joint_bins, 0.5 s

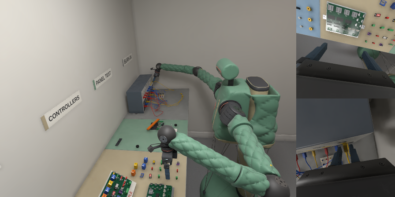R joints 100 72 -96 58 97 -70 -15, 840 -906 187, 43 -1 -90, 0 -100 1, 24. L joints 121 103 -97 116 -86 114 -165, 456 698 256, 0 0 -100, 0 -100 0, 110. Torso joints 578. Base. Camera 336 1439 987, 23 -89 -40, -97 -21 -10

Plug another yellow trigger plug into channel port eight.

140 159 134 178 98 114 184 55 128 128 128 128 128 128 128 255 128 128 128 128
